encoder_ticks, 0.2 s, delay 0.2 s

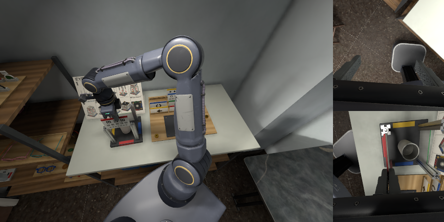R joints -9 28 16 95 -28 69 -22, 451 -105 1099, 0 0 -100, 85 -52 0, 2. L joints 5 9 -1 90 -20 79 -2, 423 331 1173, 0 0 -100, 0 -100 0, 110. Torso joints 595. Base. Head -42 52. Camera 28 -50 1602, 46 -41 -79, -67 -74 0
1946,2365,2234,3133,1734,2831,1797,2,2100,2156,2034,3075,1819,2946,2024,110,595,0,0,2048,1568,2639

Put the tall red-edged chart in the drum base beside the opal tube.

1971,2418,2228,3183,1691,2735,1827,0,2100,2156,2034,3074,1819,2946,2024,110,595,0,0,2048,1568,2639
